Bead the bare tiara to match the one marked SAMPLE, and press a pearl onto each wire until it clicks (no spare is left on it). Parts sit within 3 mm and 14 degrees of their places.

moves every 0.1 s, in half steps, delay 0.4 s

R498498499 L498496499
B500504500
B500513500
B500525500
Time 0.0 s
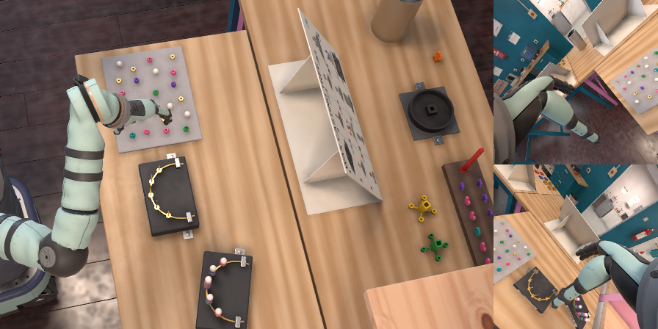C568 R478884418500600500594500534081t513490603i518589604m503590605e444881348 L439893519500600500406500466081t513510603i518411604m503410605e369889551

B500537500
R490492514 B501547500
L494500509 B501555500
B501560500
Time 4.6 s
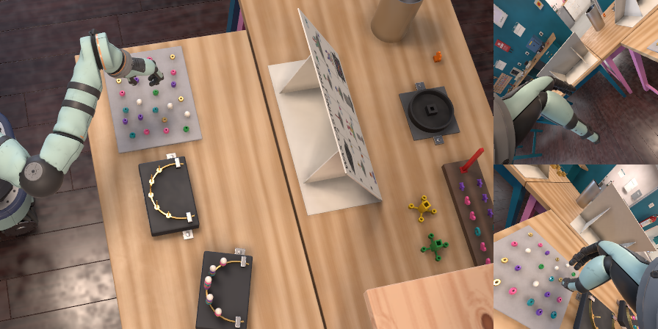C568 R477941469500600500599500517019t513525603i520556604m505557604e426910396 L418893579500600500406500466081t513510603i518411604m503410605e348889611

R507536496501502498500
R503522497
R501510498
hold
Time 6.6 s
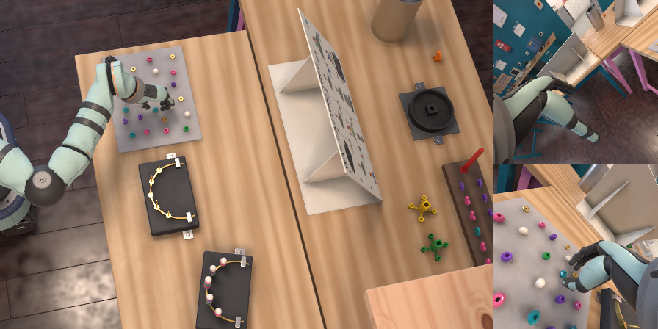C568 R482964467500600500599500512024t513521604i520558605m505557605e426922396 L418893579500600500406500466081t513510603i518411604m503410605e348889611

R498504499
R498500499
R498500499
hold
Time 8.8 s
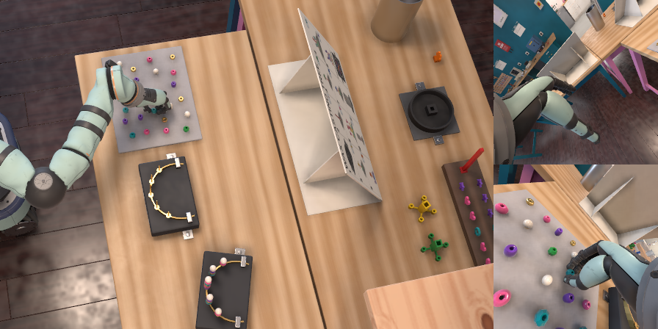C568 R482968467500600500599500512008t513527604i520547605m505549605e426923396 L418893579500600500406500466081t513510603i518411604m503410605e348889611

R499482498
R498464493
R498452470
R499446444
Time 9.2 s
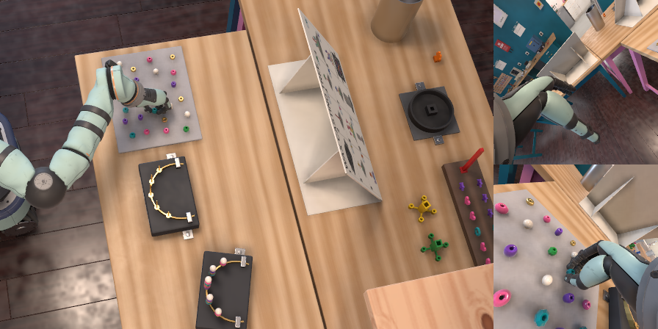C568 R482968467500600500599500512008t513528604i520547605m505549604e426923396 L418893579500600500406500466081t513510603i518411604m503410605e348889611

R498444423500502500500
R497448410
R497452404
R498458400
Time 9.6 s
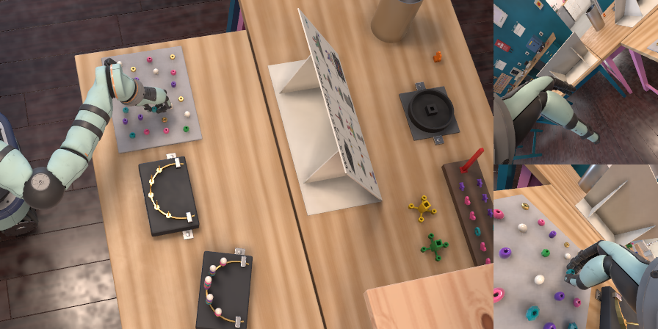C568 R482961463500600500599500513008t512528604i520547605m505549604e423918391 L418893579500600500406500466081t513510603i518411604m503410605e348889611

R498464400500502500500
R497468402
R499478413
R499490427
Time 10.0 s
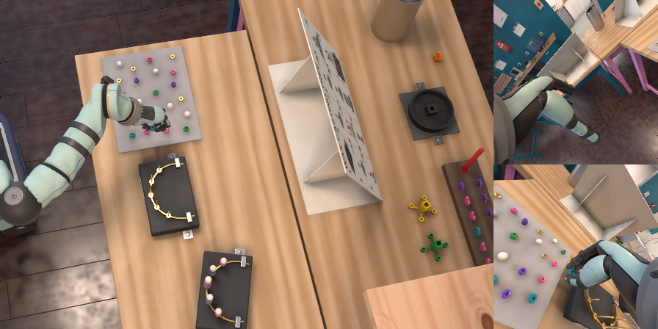C568 R482950442501600500599499512008t512528604i520547605m505549604e411907378 L418893579500600500406500466081t513510603i518411604m503410605e348889611

R498502452
R498510475
R496508491
R496500499
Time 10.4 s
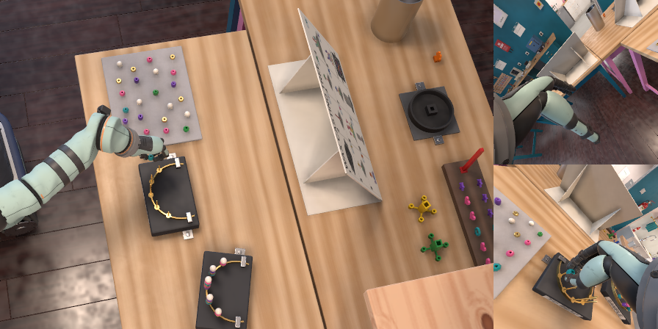C568 R482945422501600501599499511008t512528604i520547605m505549604e399898372 L418893579500600500406500466081t513510603i518411604m503410605e348889611

hold
R498496501500502500500
hold
hold
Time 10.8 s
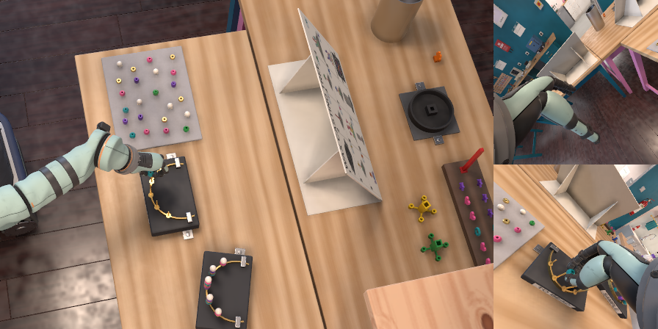C568 R482947416500600500599500511008t512528604i520547605m505549604e397897371 L418893579500600500406500466081t513510603i518411604m503410605e348889611

R499500502
R501502502
R500504500
R498508499
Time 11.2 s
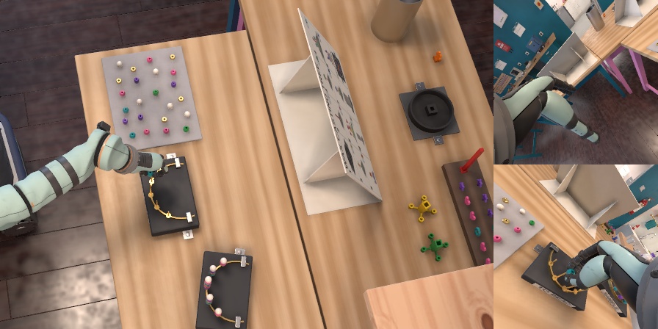C568 R482947417500600500600500510008t512528604i520547605m505549604e397898371 L418893579500600500406500466081t513510603i518411604m503410605e348889611

R498510501
R498514501
R498522499
R498528499
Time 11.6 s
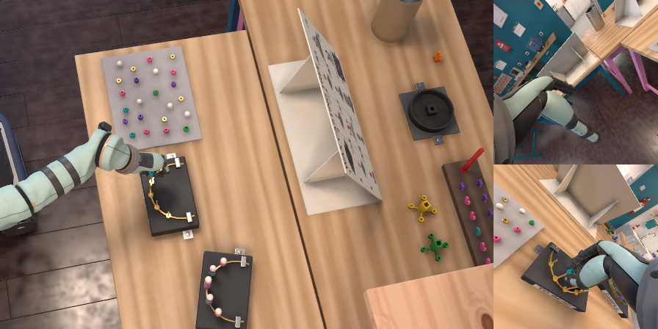C568 R483948417500600500600500510008t512528604i520547605m505549604e398898371 L418893579500600500406500466081t513510603i518411604m503410605e348889611

R496530499
R496530499t502507498i499496499m500497499
R498518499t501502500i500499500m500499500
R498506499t500499500i500501500m500501500
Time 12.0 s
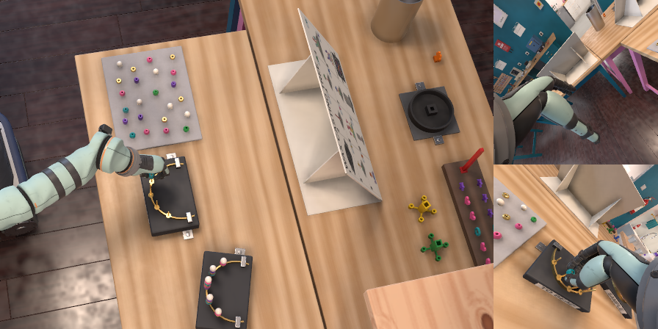C568 R483953417500600500599500510008t512528604i520547605m506549604e399900371 L418893579500600500406500466081t513510603i518411604m503410605e348889611

Rt499499500m500501500
Rt499498500i500502500m500502500
Rt500498500i500502500m500503500
Rt500496500i500504500m500504500
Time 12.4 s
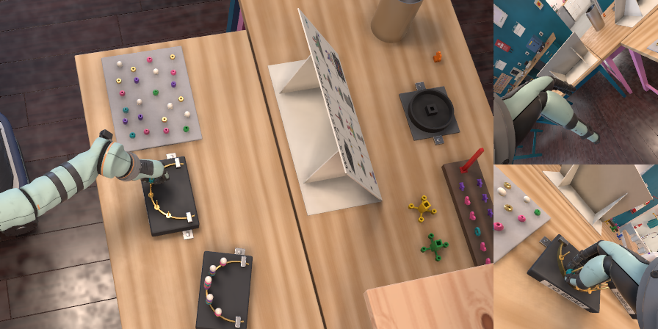C568 R483959417500600500600500510009t513527604i520548606m506549605e399901371 L418893579500600500406500466081t513510603i518411604m503410605e348889611

Rt500497500
Rt500499500i500505500
R498494501m500502500
R498484501
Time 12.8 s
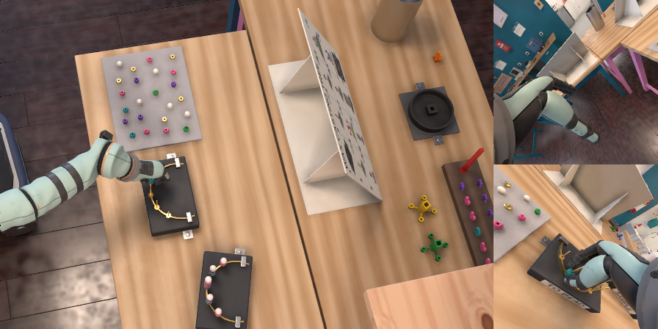C568 R483959417500600500600500510013t512525604i520550606m506552605e399901371 L418893579500600500406500466081t513510603i518411604m503410605e348889611

R498470501
R496450499t500499500
R495434503
R489440518500498500500
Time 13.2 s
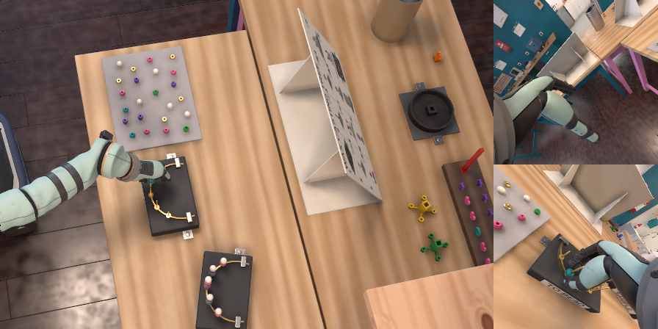C568 R483959417500600500600500510019t512523604i520555606m506555605e399901371 L418893579500600500406500466081t513510603i518411604m503410605e348889611

R482456537
R471480561500498500500
R462504581500496500500
R459518591500494500500
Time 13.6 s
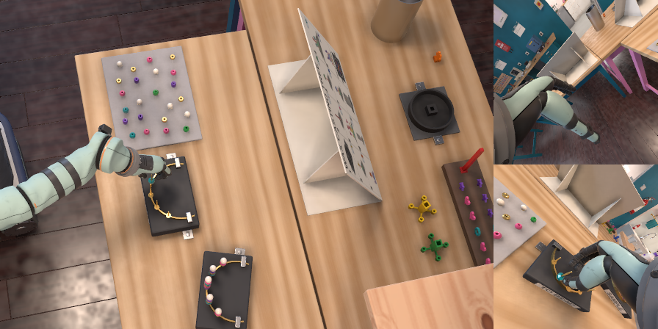C568 R482947418500600500599500510020t512523604i520556606m506556605e398898372 L418893579500600500406500466081t513510603i518411604m503410605e348889611

R459528591e544532522
R460534587500496500500
R459538582500494500500
R464540571
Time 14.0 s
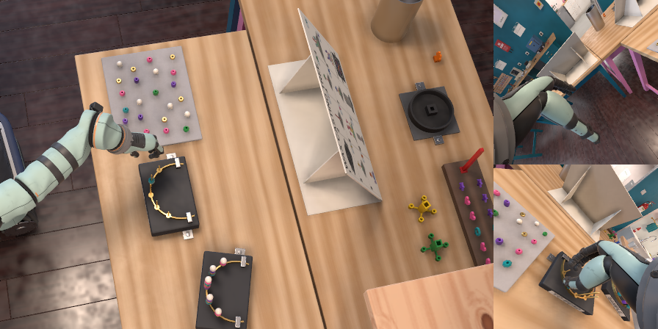C568 R476946432500600500599500513021t512523604i520556606m506556605e403902374 L418893579500600500406500466081t513510603i518411604m503410605e348889611

R472536557502498501500
R482528537502498501500
R489520520
R494510509
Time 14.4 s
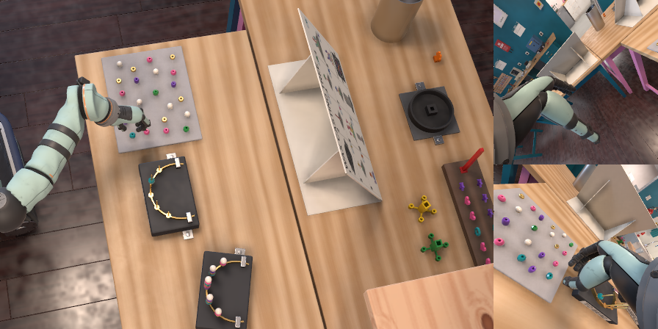C568 R467954451500600499599500516021t512523604i520556606m506556605e413910380 L418893579500600500406500466081t513510603i518411604m503410605e348889611

hold
hold
R498496499
R498498499
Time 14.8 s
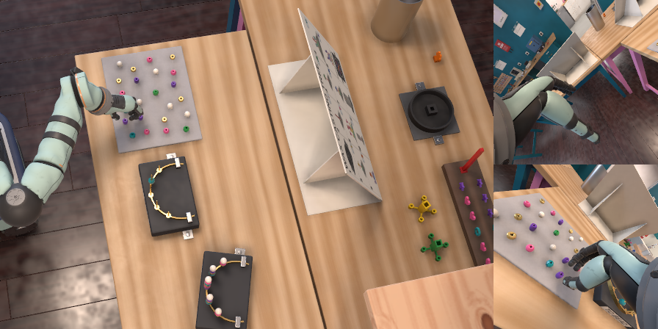C568 R464960459500600500599500517021t512523604i520556606m506556605e416914383 L418893579500600500406500466081t513510603i518411604m503410605e348889611

R498508499
R498520499
R498526499
R498524499
R498518499
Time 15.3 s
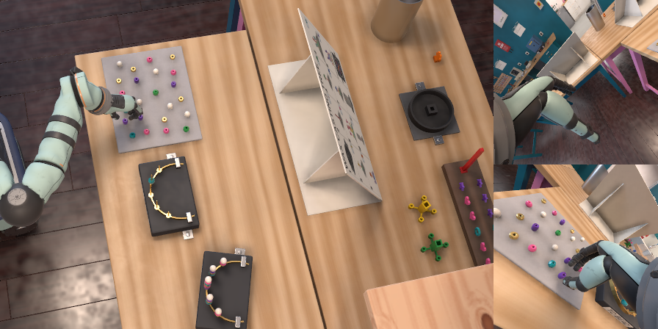C568 R464961459500600500599500517021t512523604i520556606m506556605e416915383 L418893579500600500406500466081t513510603i518411604m503410605e348889611

R498510499
hold
hold
Rt500503500i500496499m500498500
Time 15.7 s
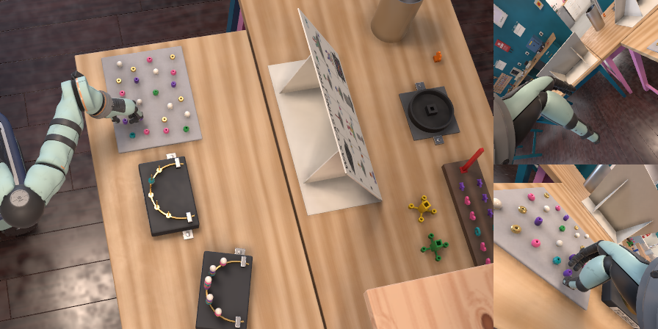C568 R464967459500600500599500517021t512523604i520556606m506556605e417917383 L418893579500600500406500466081t513510603i518411604m503410605e348889611

Rt500505500i500493499m500496500
hold
Rt500504500m500496500
Rt500504500i500496500m500496500
Rt500504500m500496500
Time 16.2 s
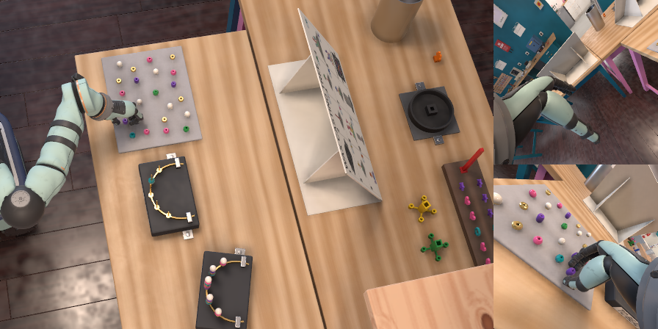C568 R464968459500600500599500517018t512524604i520554605m506555605e416918383 L418893579500600500406500466081t513510603i518411604m503410605e348889611

Rt500504500i500496500m500496500
Rt500502500i499500500m499500500
Rt501506498i499498499m500499499
Rt501510496i499497498m500497498
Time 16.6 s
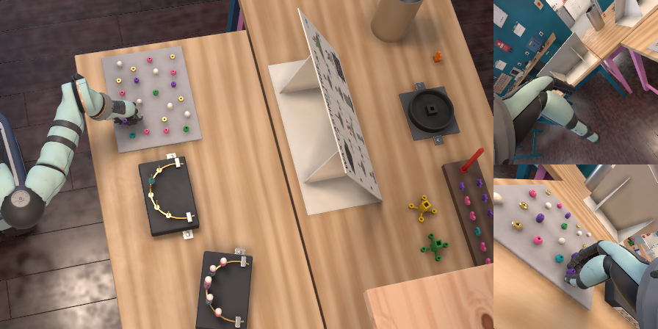C568 R464968459500600500599500517008t512528605i520548605m506550605e416918383 L418893579500600500406500466081t513510603i518411604m503410605e348889611

Rt501511496i499495498m500495498
Ri499494498
Rm499494498
hold
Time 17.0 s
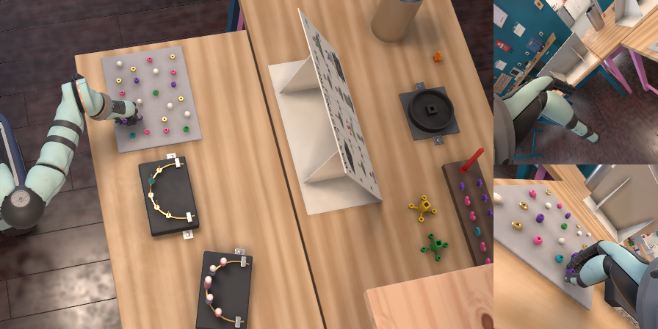C568 R464968459500600500599500517007t512530605i520548605m505550605e416918383 L418893579500600500406500466081t513510603i518411604m503410605e348889611

hold
R499484498
R500468494
R507456475
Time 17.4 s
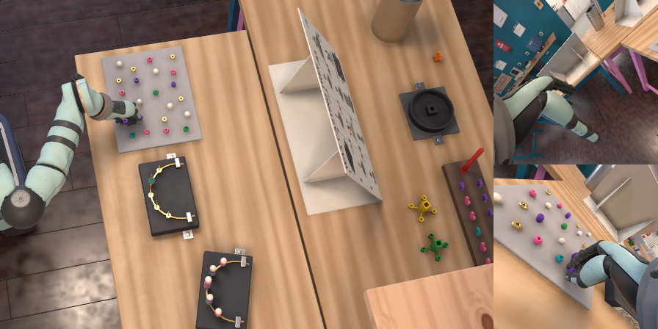C568 R464968459500600500599500517005t512531604i520547605m505549605e416918383 L418893579500600500406500466081t513510603i518411604m503410605e348889611

R514450454
R521444435
R525442424
R525442422
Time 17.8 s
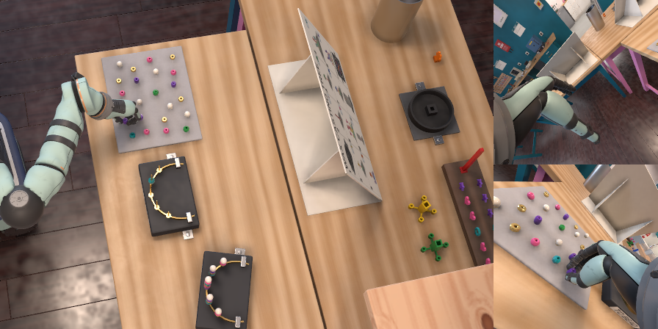C568 R464964457500600500599500517004t512531604i520547605m505548605e415914381 L418893579500600500406500466081t513510603i518411604m503410605e348889611

R528444420
R529448417
R529450417
R527456416
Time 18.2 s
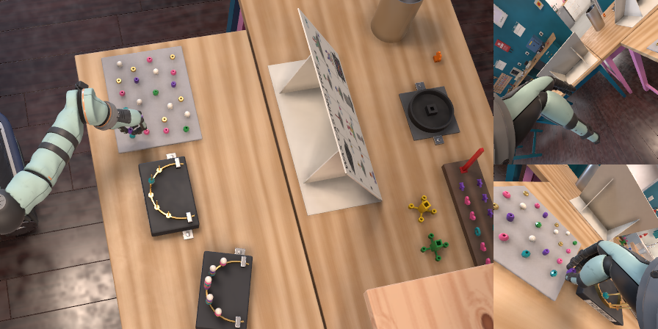C568 R470952442500600501599500517004t512531604i520547605m505548605e404903374 L418893579500600500406500466081t513510603i518411604m503410605e348889611

R527464416498500499500
R524480428
R517496443
R509508465
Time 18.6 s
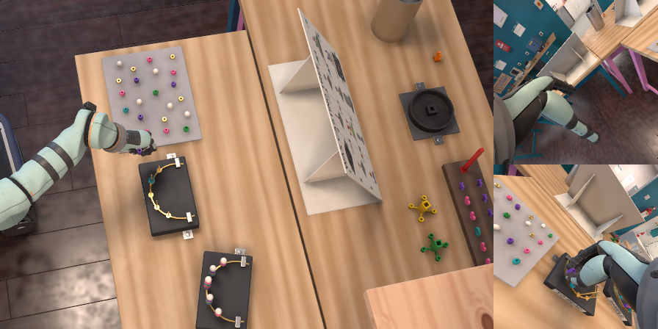C568 R477941424500600501599500517004t512531604i520547605m505548605e395895371 L418893579500600500406500466081t513510603i518411604m503410605e348889611

R502514486
R499508496
hold
hold
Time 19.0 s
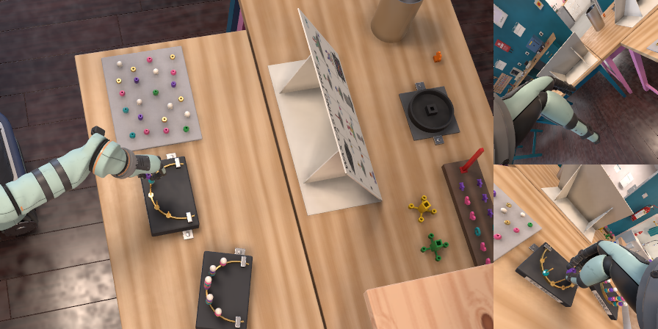C568 R482939409500600500599500517004t512531604i520547605m505548605e393893370 L418893579500600500406500466081t513510603i518411604m503410605e348889611

hold
hold
hold
R497498503
hold
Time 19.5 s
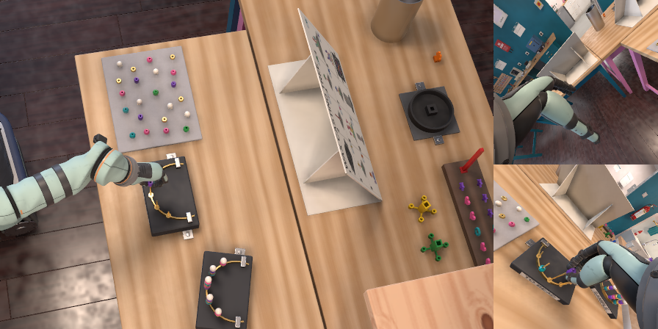C568 R482941408500600500599500517004t512531604i520547605m505548605e393893370 L418893579500600500406500466081t513510603i518411604m503410605e348889611

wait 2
R498498499
R498500499
R496504501
R496506501
R498510501
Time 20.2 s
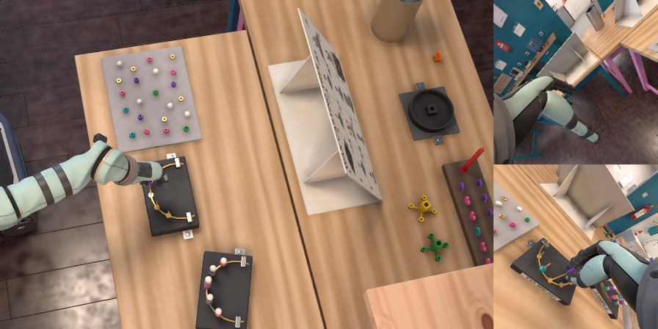C568 R482941408500600500599500517004t512531604i520547605m505548605e393893370 L418893579500600500406500466081t513510603i518411604m503410605e348889611

R498514501
R498520499
R496528499
R496538499
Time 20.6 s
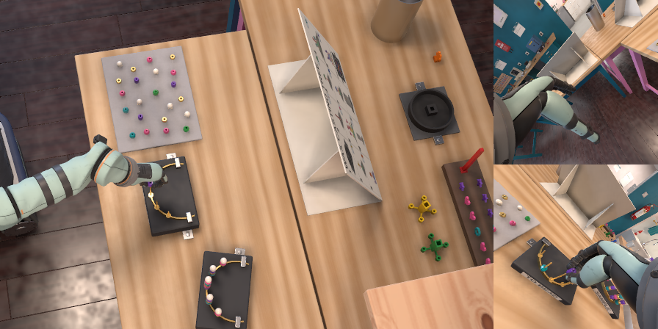C568 R482943408500600500599500517004t512531604i520547605m505548605e393893370 L418893579500600500406500466081t513510603i518411604m503410605e348889611

R498542499
R498542499
R496538501t501506498i499495498m500497498
R496524501t500502499i500498499m500499499
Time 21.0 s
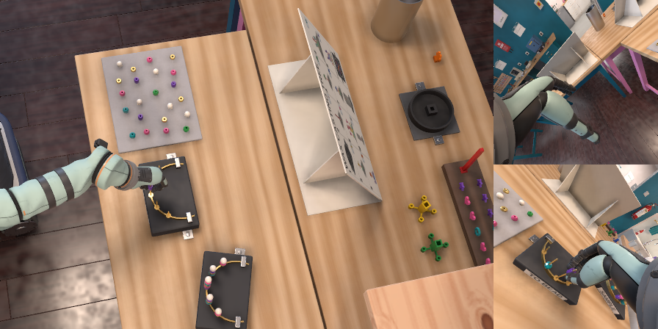C568 R482950408500600500599500517004t512531604i520547605m505548605e394895370 L418893579500600500406500466081t513510603i518411604m503410605e348889611

R498506499t500499500i500501500m500501500
Rt500499500i500502500m500501500
Rt500499500i500503500m500502500
Rt500498500i500503500m500503500
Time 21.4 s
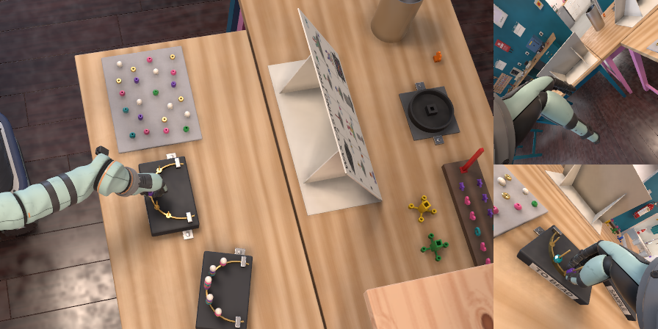C568 R482959408500600500599500517005t512530604i521547605m505549605e395897370 L418893579500600500406500466081t513510603i518411604m503410605e348889611

Rt500494500i500507500m500506500
hold
Rt501495500i499505500
hold
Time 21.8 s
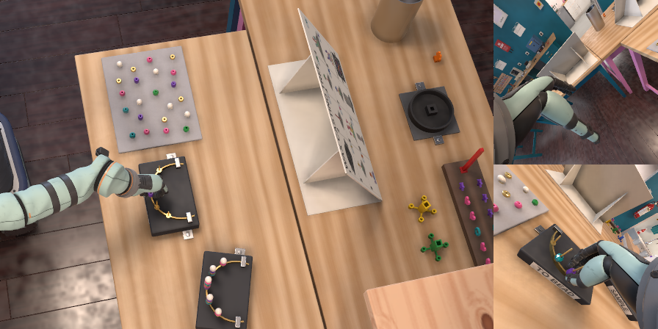C568 R482959408500600500599500517009t512528604i521550605m505551605e395897370 L418893579500600500406500466081t513510603i518411604m503410605e348889611

R498486501
R498474501
R498452501
R496432501
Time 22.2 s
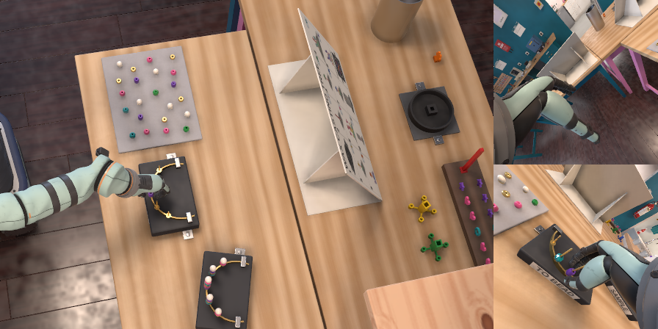C568 R482959408500600500599500517021t513523604i520556605m505556605e395897370 L418893579500600500406500466081t513510603i518411604m503410605e348889611

R498424501
R498426506
R503448528
R507476552500498500500
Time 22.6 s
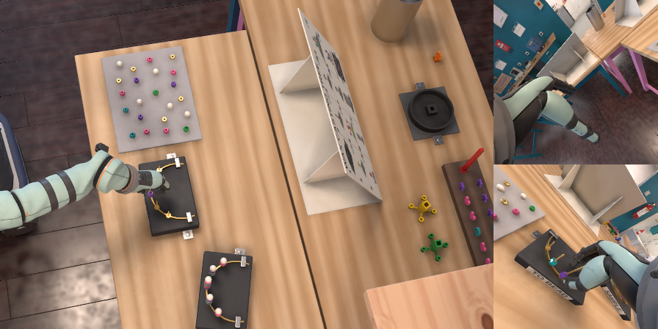C568 R482950409500600500599500517021t513522604i520556605m505556605e393894370 L418893579500600500406500466081t513510603i518411604m503410605e348889611

R511502575
R513522590500496500500m501501500e562548525
R513536592e565546534
R513542592
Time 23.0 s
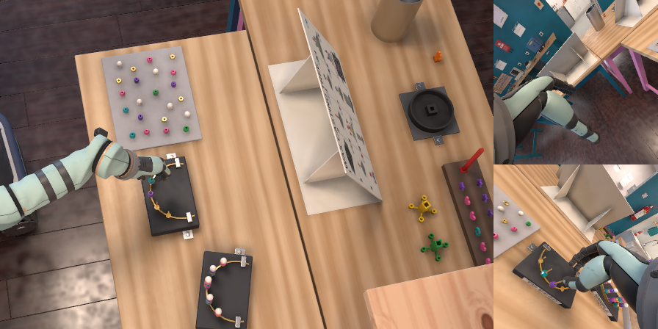C568 R483939414500600500598500518021t513522604i520556605m505556605e396896371 L418893579500600500406500465081t513510603i518411604m503410605e348889611

R511546590501496498500
R510550586
R508548570
R506542555502498501500
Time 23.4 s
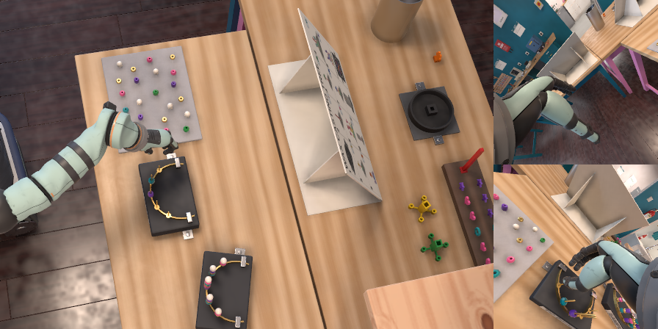C568 R487947435500600500598501519022t513522604i520556605m506557605e410907378 L418893579500600500406500466081t513510603i518411604m503410605e348889611

R502532538
R501520521501498498500
R498508508
hold
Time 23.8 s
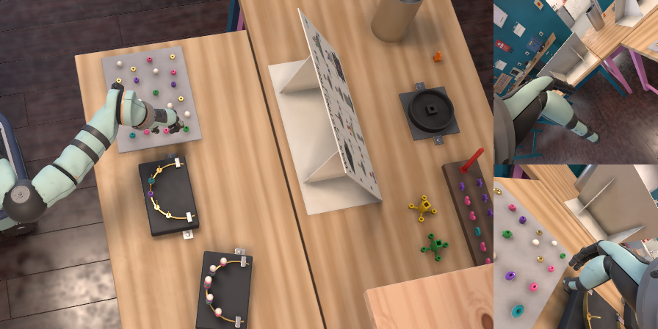C568 R489958451499600500598501522022t513522604i520556605m506557605e420916387 L418893579500600500406500466081t513510603i518411604m503410605e348889611

R498498499
hold
hold
hold
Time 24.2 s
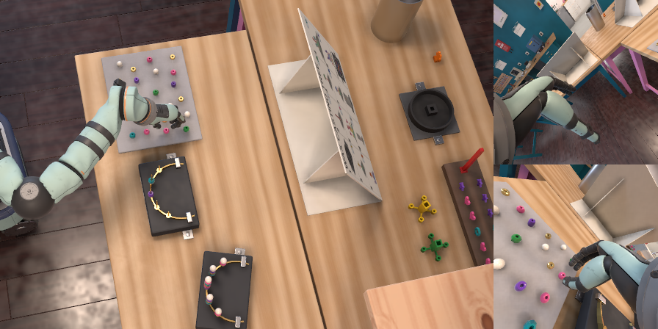C568 R489961454500600500597500522022t513522604i520556605m506557605e421918388 L418893579500600500406500466081t513510603i518411604m503410605e348889611

R499496498
hold
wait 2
R498508499
R498520499
